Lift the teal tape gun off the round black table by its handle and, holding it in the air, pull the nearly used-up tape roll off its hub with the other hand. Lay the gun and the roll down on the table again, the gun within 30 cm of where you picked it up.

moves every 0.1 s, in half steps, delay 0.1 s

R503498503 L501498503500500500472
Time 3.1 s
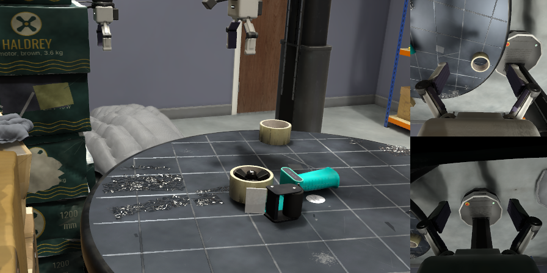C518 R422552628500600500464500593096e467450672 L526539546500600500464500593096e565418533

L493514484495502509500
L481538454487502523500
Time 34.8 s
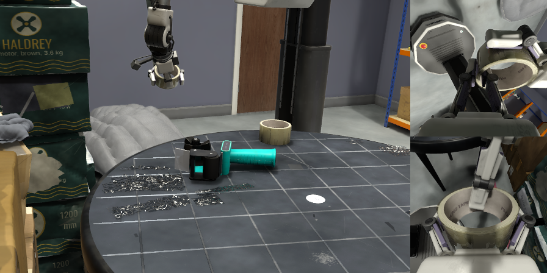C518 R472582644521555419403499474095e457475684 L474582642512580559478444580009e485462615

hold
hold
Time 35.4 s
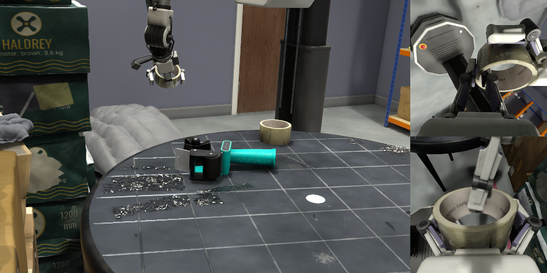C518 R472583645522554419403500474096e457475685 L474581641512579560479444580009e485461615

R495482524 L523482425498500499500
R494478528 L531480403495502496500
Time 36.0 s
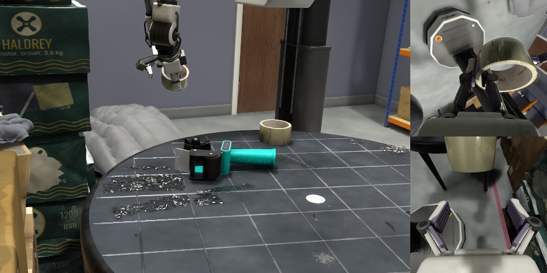C518 R470577652522554419403500474096e452470691 L484578614516583554479450584008e491456591

R500492511 L557500387478508491500
L558500388477508493500
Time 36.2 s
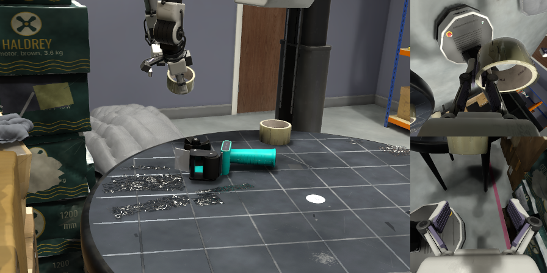C518 R470577653522554419403500474096e452469692 L489578603519585548479455587008e495454583

R501498503 L560502388475508492500
L560502388476506495500
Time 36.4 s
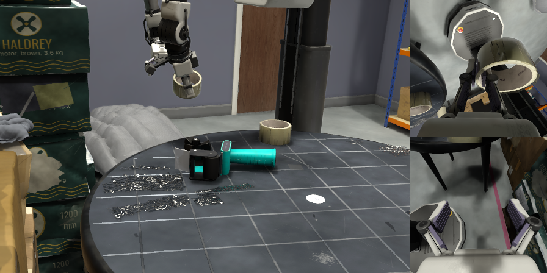C518 R470577653522554419403500474096e452469692 L495578592522588542480462590008e500453575

L560504390476506495500
L560504390475508497500
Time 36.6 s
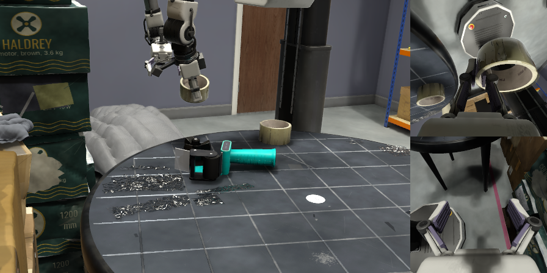C518 R470576653522554419403500474096e452469693 L501579582523590536481468593008e505452567

L558508394475508497500
L558512394475506497500
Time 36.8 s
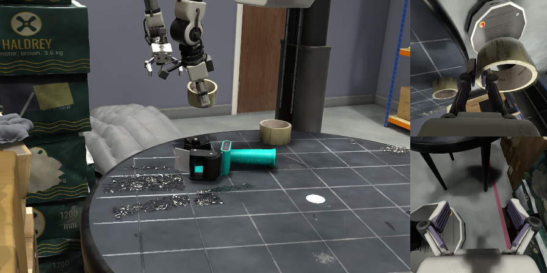C518 R470576653522554419403500474096e452469693 L507579572525593529483475595008e511452560

L557518398475506497500
L553524401475506499500
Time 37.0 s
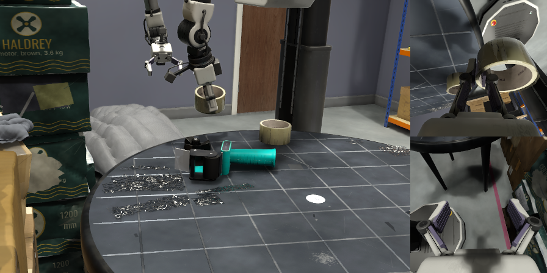C518 R470576653522554419403500474096e452469693 L512581562526594522484482597008e517453554

L549532407475506499500
L544540414474506501500
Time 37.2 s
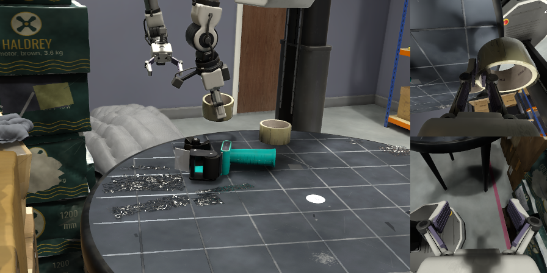C518 R470576653522554419403500474096e452469693 L517584553526595515486489598008e521456549

L537544431478506500500
L529546447480504501500
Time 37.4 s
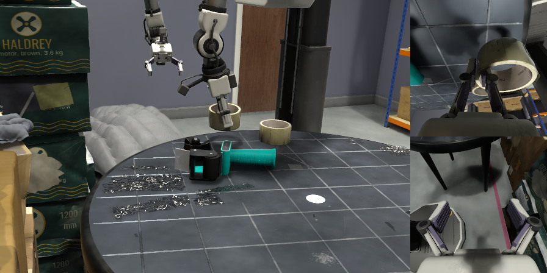C518 R470576653522554419403500474096e452469693 L521589545526596508488496599008e524459547

L519542469487502501500
L508536484489502502500
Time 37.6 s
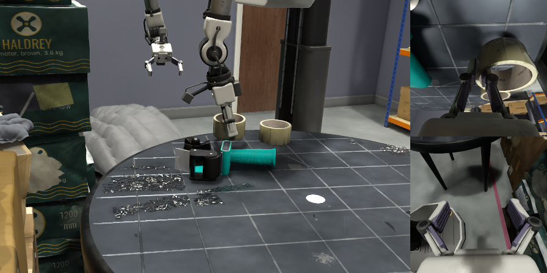C518 R470576653522554419403500474096e452469693 L523593542526596503489500599008e524463546

L503522497
hold
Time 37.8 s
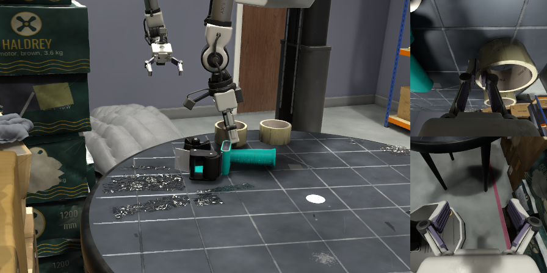C518 R470576653522554419403500474096e452469693 L524596541526597500489503599008e523466547

hold
hold
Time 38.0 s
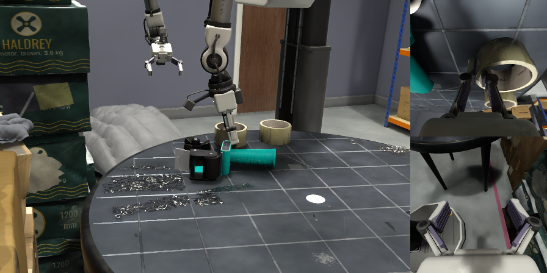C518 R470576653522554419403500474096e452469693 L524596541526597500490503599008e523466547

hold
hold
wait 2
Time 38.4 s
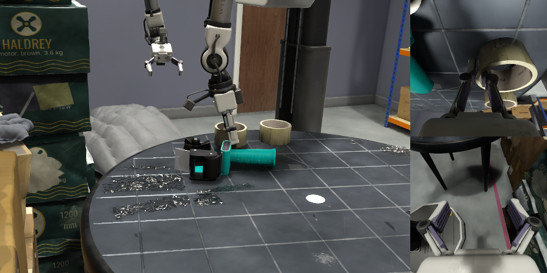C518 R470577653522554419403500474096e452469693 L524596541526597500490503599008e523466547

L501502503500500500532
hold
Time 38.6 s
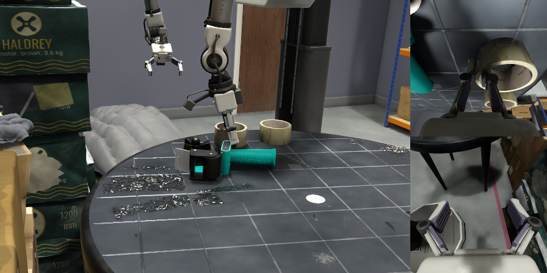C518 R470577653522554419403500474096e452469693 L523596541526597500490503599012e523466547

hold
hold
